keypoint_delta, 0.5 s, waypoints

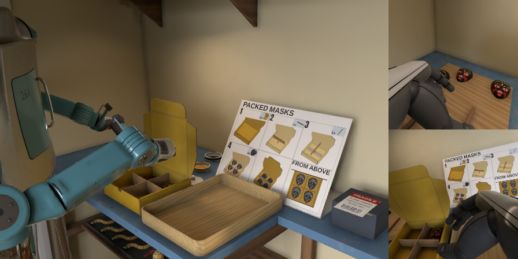R -128 360 942, -42 58 70, 86 0 51, 34, tips 15 22 124, 24 71 125, 6 71 125. L -270 455 1417, 69 72 3, 6 -1 -100, 45, tips 15 -5 124, 15 -88 125, 6 -44 74. Base. Camera 571, -1 29 96, 100 3 0

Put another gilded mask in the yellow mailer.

R500500500t500501500 L496468678444546517415545521t500500500i500500500m500500500 B500500500
